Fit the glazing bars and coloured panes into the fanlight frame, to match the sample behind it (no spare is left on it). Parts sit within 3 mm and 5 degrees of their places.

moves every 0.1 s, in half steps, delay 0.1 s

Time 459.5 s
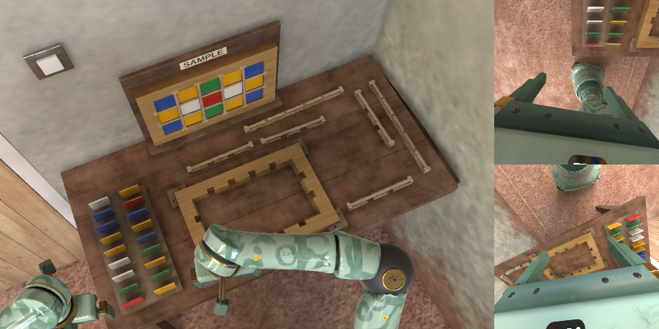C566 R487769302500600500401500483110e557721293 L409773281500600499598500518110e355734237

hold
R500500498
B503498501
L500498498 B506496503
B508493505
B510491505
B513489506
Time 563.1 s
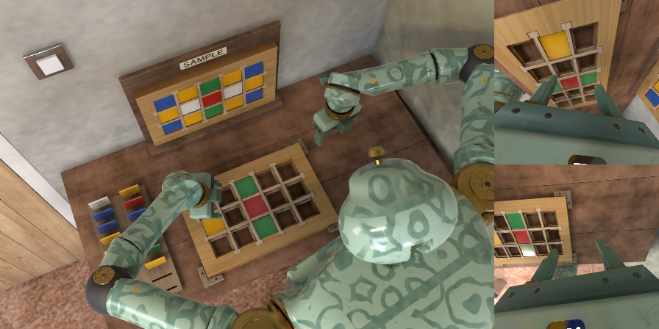C566 R552795400500600500585500553072e623727403 L472818358524594523513474596072e428738283

L412488409523554560500
L414498411523554560500
L414512411523554560500
L417520414523554558500
L421534417521550557500
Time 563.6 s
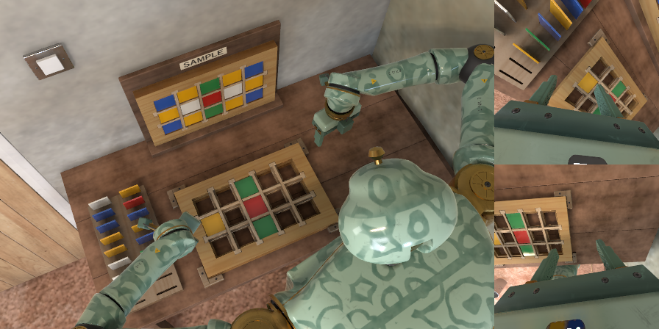C566 R552795400500600500585500553072e623727403 L450817335489591540569478569072e425736253

L425544426522548553500
L441554447516538542500e514506450
L459560471511526529500
L475556501505512513500
L487546516503504505500
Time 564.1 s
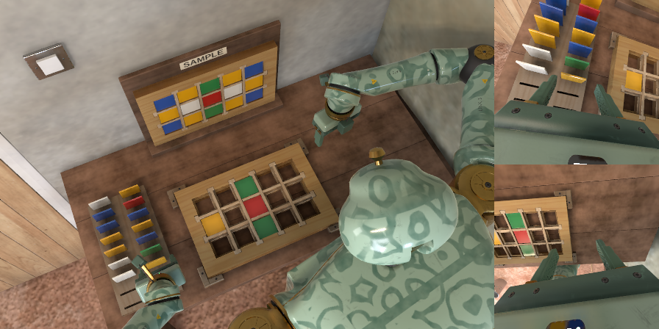C566 R552795400500600500585500553072e623727403 L435830321475578558592500540072e428740242

L492528519
L495516513
hold
L500502502
hold
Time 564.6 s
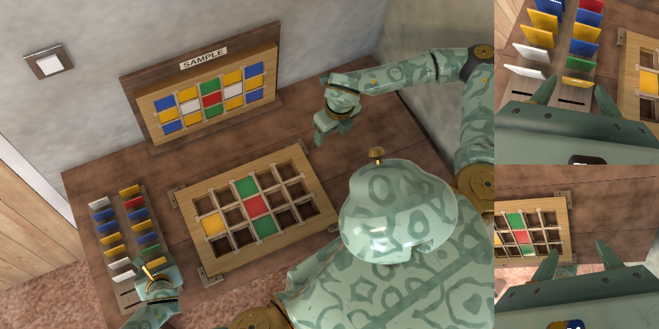C566 R552795400500600500585500553072e623727403 L433836325475577559592500539072e428743246

hold
hold
L500498500500500500473
hold
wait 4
L500490498
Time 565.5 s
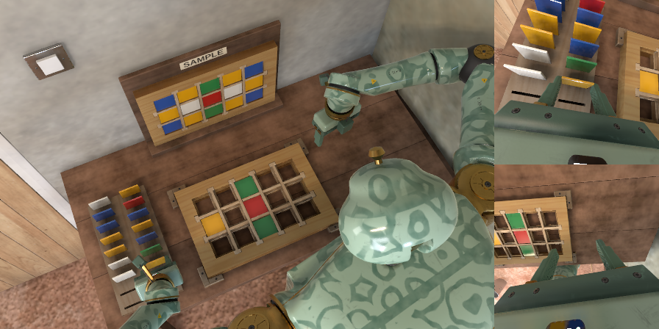C566 R552795400500600500585500553072e623727403 L433836325475577559592500539055e428743246

L500478498
L502452500
L506432501499496496500
L519422506493484486500
L535424511489474473500
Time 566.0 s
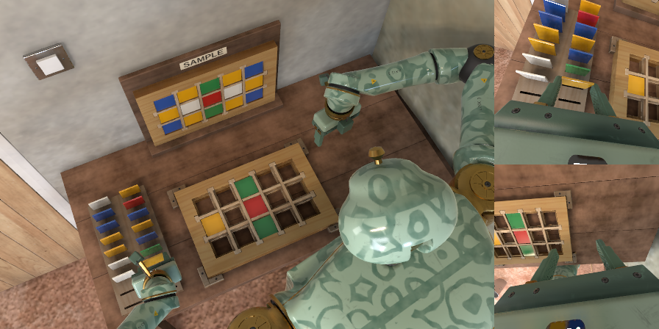C566 R552795400500600500585500553072e623727403 L435823325475579556590497544055e428736241

L554440517484462460500e489476524
L567456522481454451500e485482552
L575470523478450449500
L579480522476448446500
L581492522476448446500
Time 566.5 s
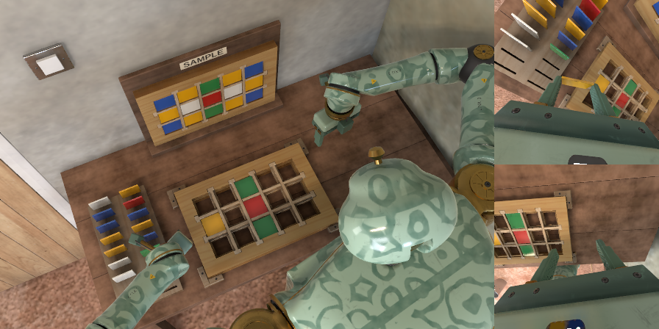C566 R552795400500600500585500553072e623727403 L451812330493593535559476577055e425732253

L579500524478448447500
L578512526478448447500
L581524524479448445500
L581534524479448445500
L578542526480448447500
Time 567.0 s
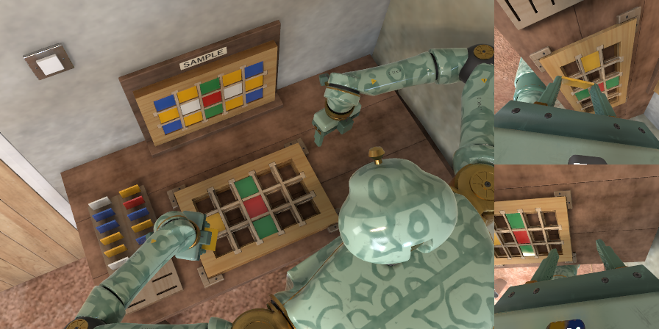C566 R552795400500600500585500553072e623727403 L472817337526594520505478598055e425737268

L576554528480448449500
L572562527481452451500
L557564520486462460500
L538560514491474474500
L519546506496486487500
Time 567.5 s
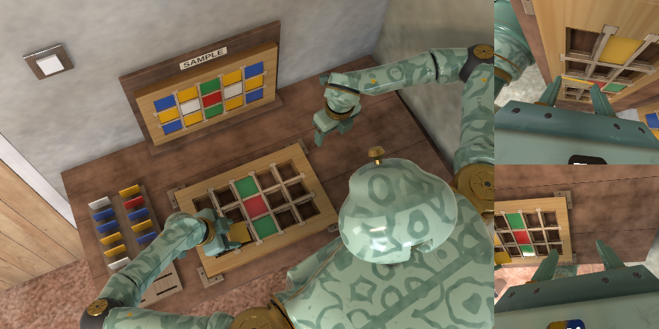C566 R552795400500600500585500553072e623727403 L488832343553583521464500593055e430750277

L508532502499494496500
hold
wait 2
L500500498
hold
hold
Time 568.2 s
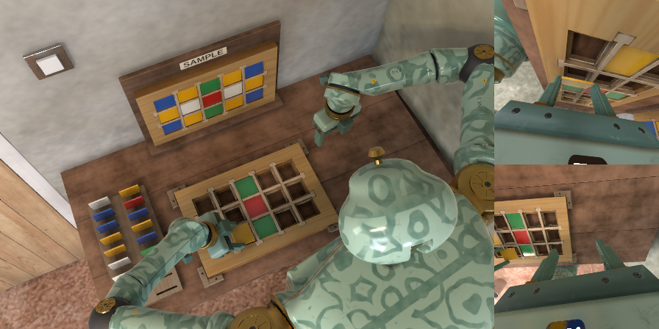C566 R552795400500600500585500553072e623727403 L489836343554582522461501592055e431753277

hold
L500504500503500496500
L500508502503500495500
L502512500503500495500
L504512501503500495500
L504514501
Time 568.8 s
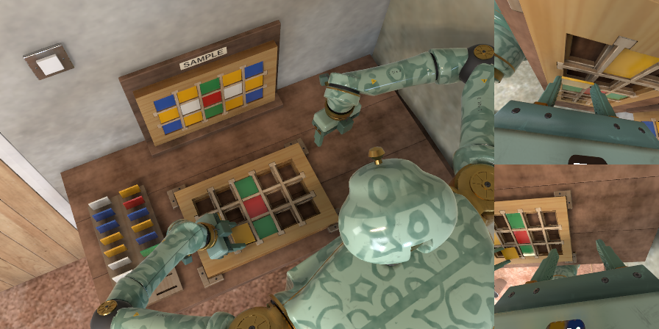C566 R552795400500600500585500553072e623727403 L489838343556579523462500592055e432756276

L504512501
L504508501
L502506500
L502504500
L500502500500500500510
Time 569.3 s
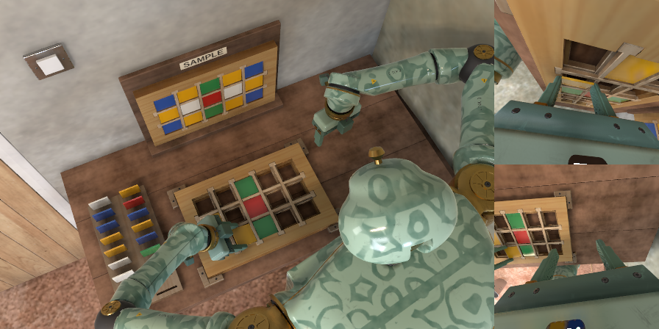C566 R552795400500600500585500553072e623727403 L490840344557579523461501592055e433757277

L500502500500500500509
hold
hold
hold
hold
L500490498e495488503
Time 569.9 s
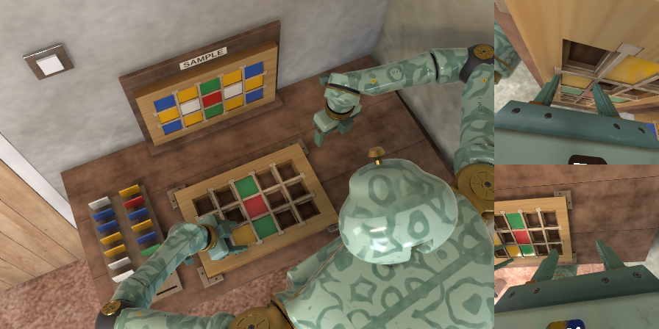C566 R552795400500600500585500553072e623727403 L489840344557578523462501592064e433758277

L499474496502502502500
L482450490506510511500
L461434480508520522508
L433428466513534535500
L409430455519544549500
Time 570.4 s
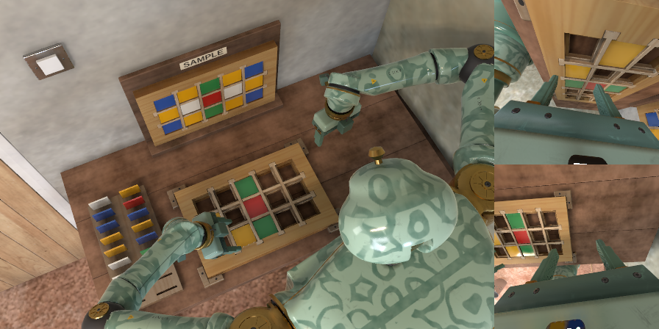C566 R552795400500600500585500553072e623727403 L484829341551583522471493595072e429750274

L394440450521552555500
L388452449523554558500
L388466449523554558500
L387474451523554560500
L387488453523554560500
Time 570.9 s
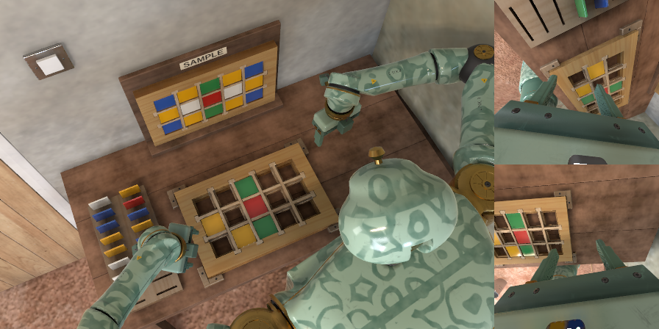C566 R552795400500600500585500553072e623727403 L457817328517595525525472593072e425735256

L387498453523554560500
L389512451523554560500
L391522454523554560500
L395534456521552557500
L402544462520548553500
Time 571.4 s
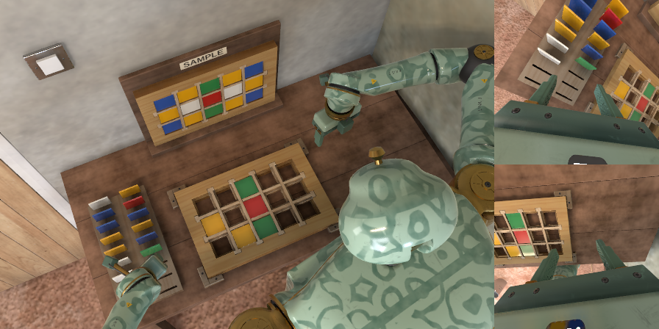C566 R552795400500600500585500553072e623727403 L426820316482586547580486558072e431731232

L423556476516538542500
L449562490511526527500
L474558507506512511500
L486548518e490530539
L492532519e491520535
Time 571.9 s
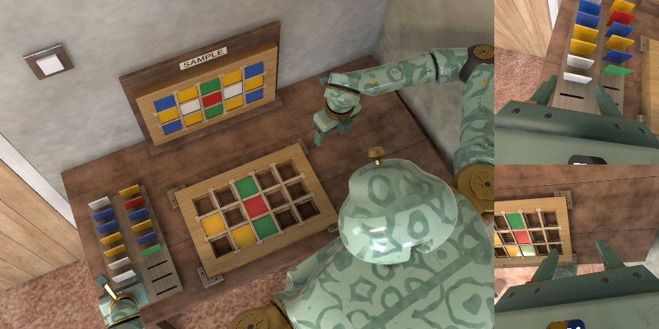C566 R552795400500600500585500553072e623727403 L413834314475577559592500539072e430737235

L495518513
hold
L500502500
L500500500
hold
hold
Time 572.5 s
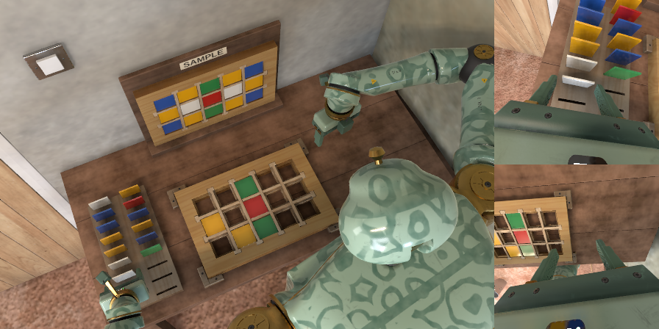C566 R552795400500600500585500553072e623727403 L413836316475577559592500539072e429739238

hold
L500498500500502502500
L500498502500502502473
hold
hold
hold
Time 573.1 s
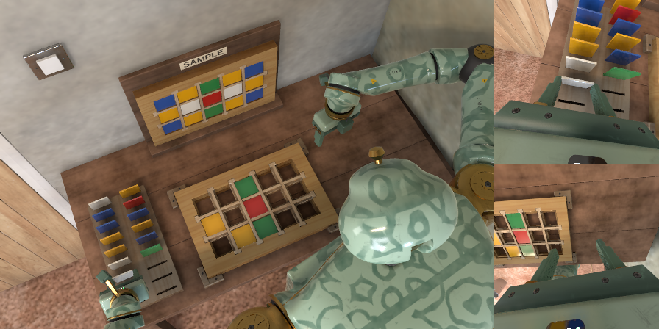C566 R552795400500600500585500553072e623727403 L412836317475577559592501539055e429739239

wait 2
L500490500
L500478500
L500452500498498498500
L505430505497496495500
L524420515495486487500
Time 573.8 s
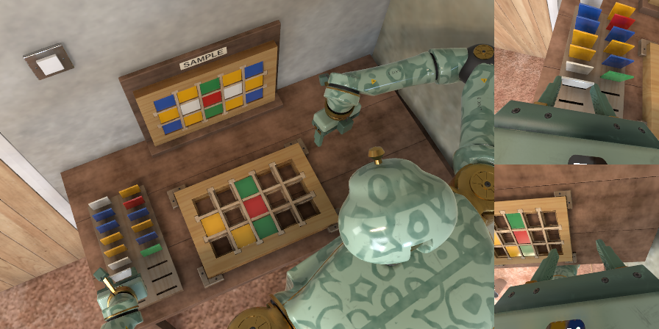C566 R552795400500600500585500553072e623727403 L413828317475578557592500540055e429733235

L545426528491474474500
L571440541484462460500
L587454552479454451500
L597470554478450447500
L599482557479448445500e477492593
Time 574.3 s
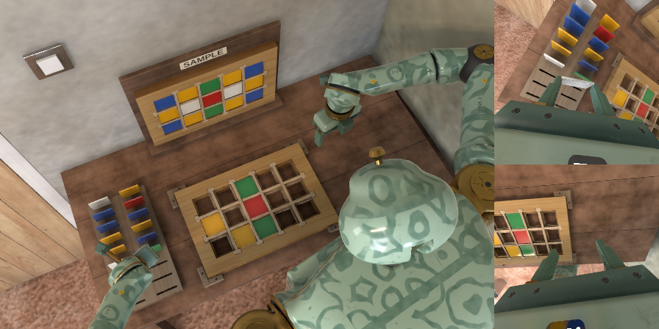C566 R552795400500600500585500553072e623727403 L431813327488591539569479570055e426730243

L601492557477448444500
L601500557476448446500
L601512557478448447500
L600522559479448445500
L600534559479448445500
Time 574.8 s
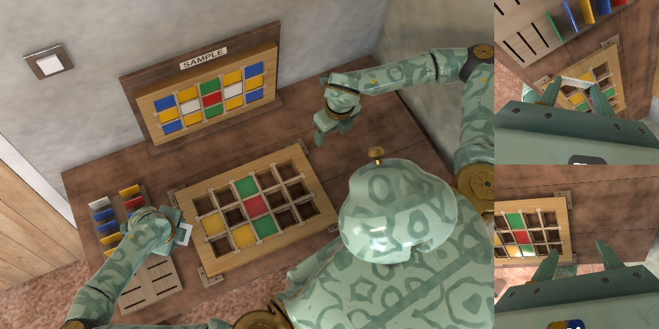C566 R552795400500600500585500553072e623727403 L456815342520596521517476596055e424731269

L600542559480448447500
L598554559480450447500
L591562555482452449500
L571564545486462460500
L547560530491472474500
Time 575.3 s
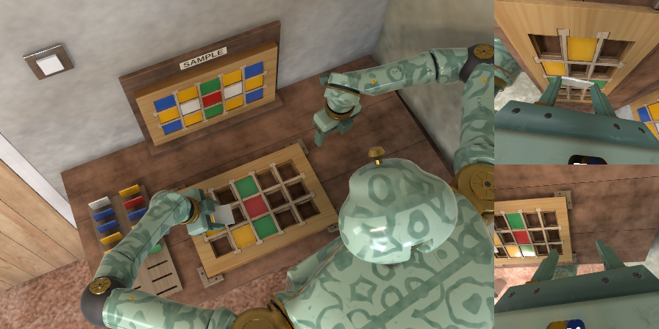C566 R552795400500600500585500553072e623727403 L478827356550584519472495596055e430743285

L524546515496484487500e521538518
L507532504
L500516500
hold
L498500500
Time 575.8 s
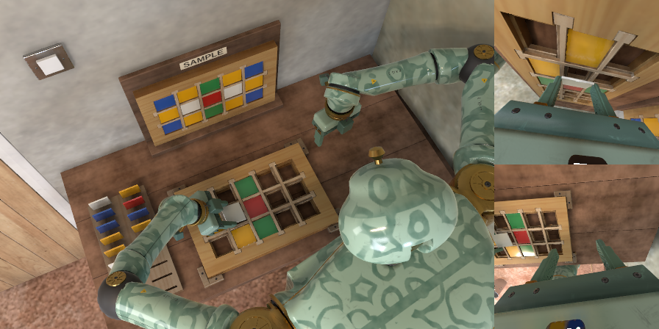C566 R552795400500600500585500553072e623727403 L482836359555581522462500593055e434752290

hold
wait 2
L500504498500500498500
L500508498501500496500
L502512498
L504512501502500498500
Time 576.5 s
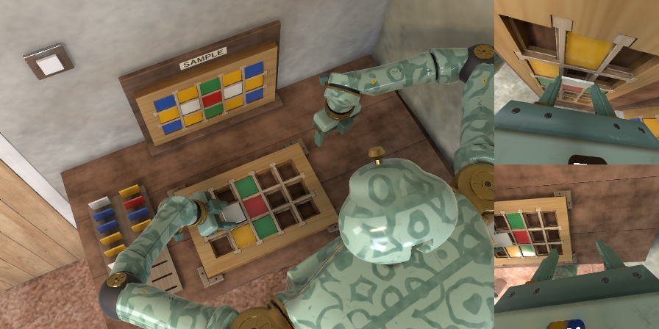C566 R552795400500600500585500553072e623727403 L482837359556580522462501593055e435754289

L504512501502500498500
L504512501
L504508501
L502504500
L500502500
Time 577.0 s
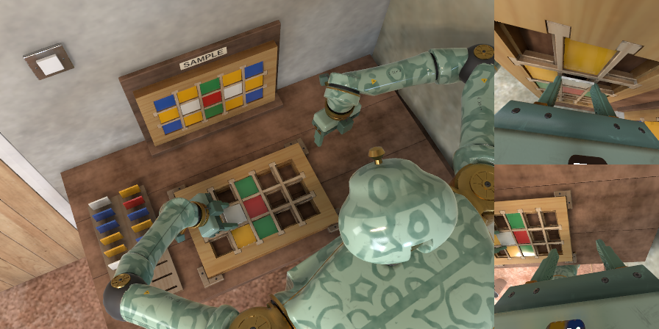C566 R552795400500600500585500553072e623727403 L483840359557579523463500593055e436756290

L500502498500500500510
L500502498500500500509
hold
hold
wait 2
L500488500
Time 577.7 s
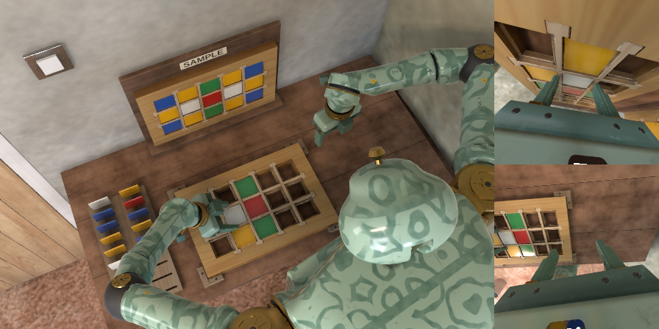C566 R552795400500600500585500553072e623727403 L483840359557579523463500593064e436756290

L496472497502502502500
L482450490506510511500
L464434476508520522508
L434428462515532536500
L413432448519544547500
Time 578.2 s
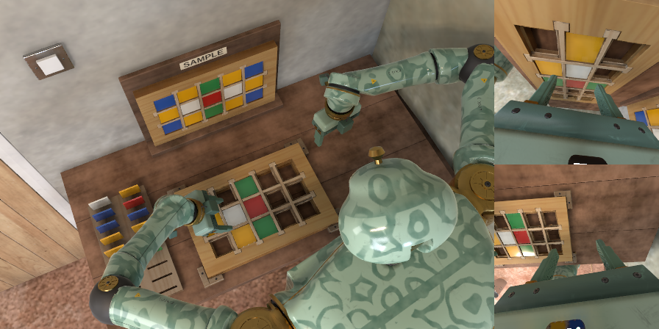C566 R552795400500600500585500553072e623727403 L476828355548585521476490596072e430744284

L398440441521552555500
L392450439523554558500e476438428
L391464441523554558500
L391474441523554560500
L391488441523554560500
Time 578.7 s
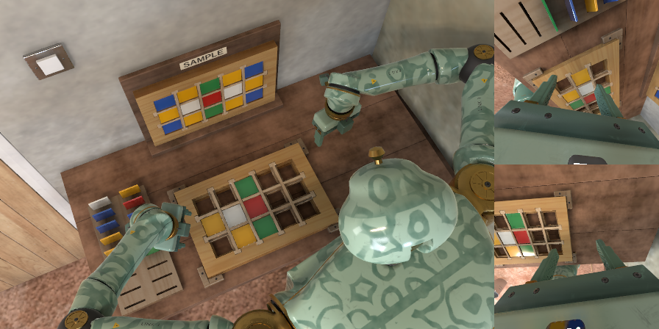C566 R552795400500600500585500553072e623727403 L449816339512596526532471590072e424731264

L391498443523554560500
L393512444521554559500
L395522446523552558500
L398534449523550556500
L405546454522548553500
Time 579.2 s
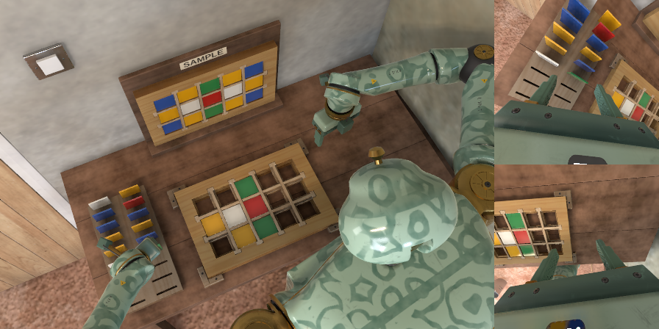C566 R552795400500600500585500553072e623727403 L422820326482586547580485558072e427732241

L427556469516538542500
L450562486511526527500
L472558507505512513500
L486548518
L494532519
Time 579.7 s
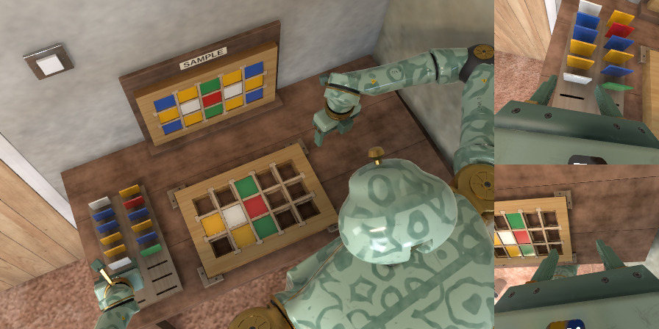C566 R552795400500600500585500553072e623727403 L409834323475577559592501539072e428739242

L496518511
L499508506
hold
hold
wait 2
L500498500500500500473
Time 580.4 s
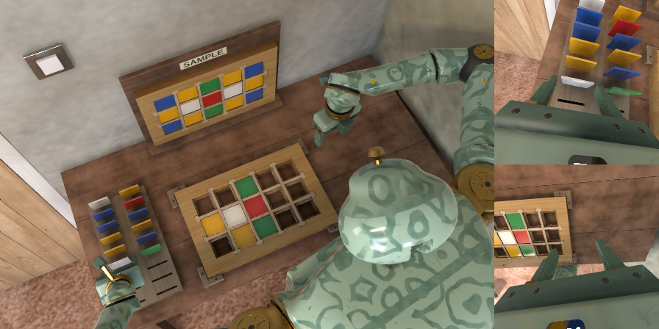C566 R552795400500600500585500553072e623727403 L409837325474577559592501539072e428741244

hold
hold
hold
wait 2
L500490498
L500476500e497480495
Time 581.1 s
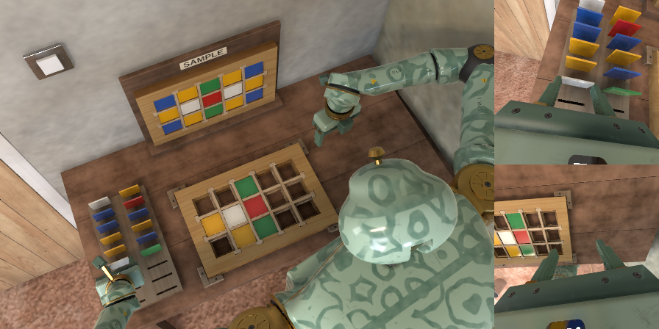C566 R552795400500600500585500553072e623727403 L409836325474577559592501539055e428741245

L502450500498500498500e494460491
L509428506499496496500
L536422515495486487500
L564430527491476476500
L594444539485466464500
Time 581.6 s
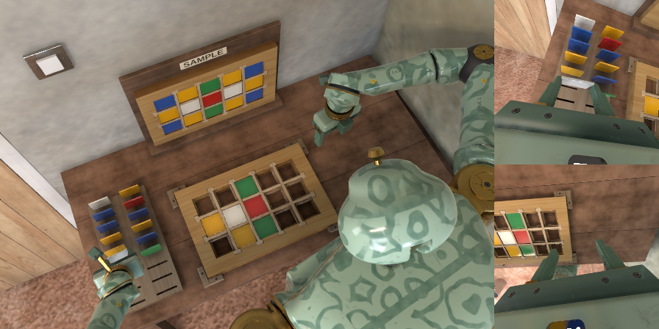C566 R552795399500600500585500553072e623727403 L415820328476581554587494548055e427731242

L614458550482460458500
L626470554479456453500e484488591
L630480553479456451500e488486608
L634488555479454451500
L634496555479454451500
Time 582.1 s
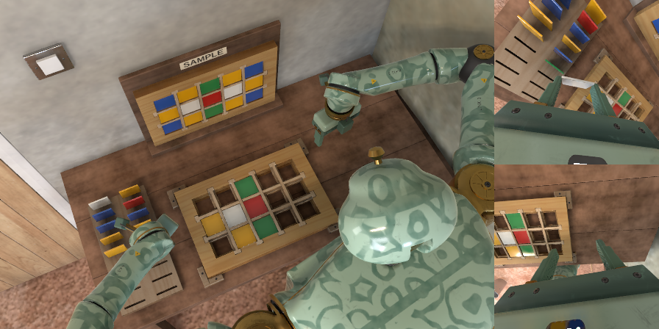C566 R552795400500600500585500553072e623727403 L446813341495594533555475579055e424728264

L634504555481454451500
L632512555481454451500
L632520555481454451500e529524600
L631526557481454451500
L627536556483456452500
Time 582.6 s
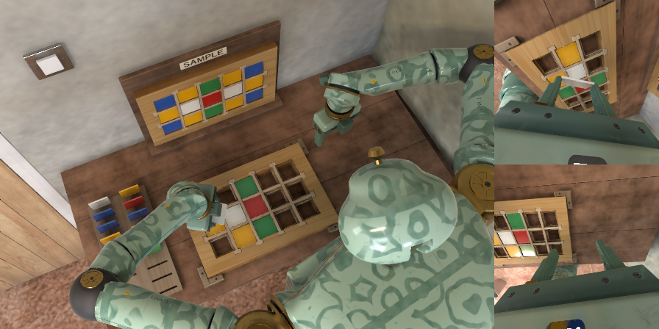C566 R552795400500600500585500553072e623727403 L480816356525595519507479597055e430734292

L623542555483456454500
L618548554484458456500
L610552553486460458500
L587558542488468467500
L562556529493476476500
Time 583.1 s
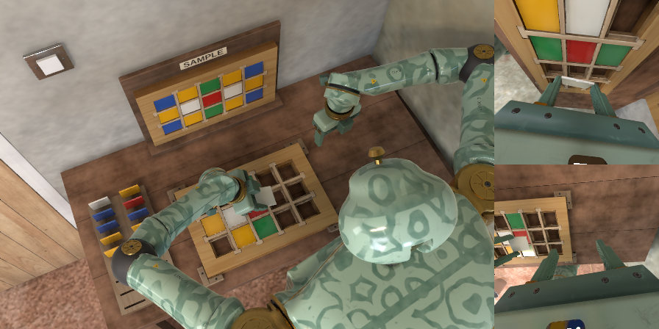C566 R552795400500600500585500553072e623727403 L509829369551584519468498595055e444751306

L532544515498486487500
L509532504
hold
L498506500500500500500
hold
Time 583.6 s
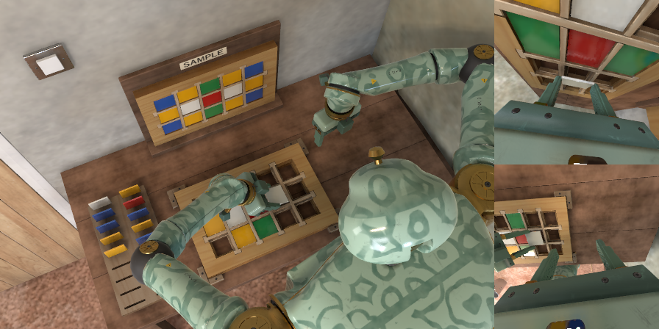C566 R552795400500600500585500553072e623727403 L512836371555581521462501592055e448758307

hold
hold
L500504500
L502510500502500498500
L504514501
L504516501502500498500
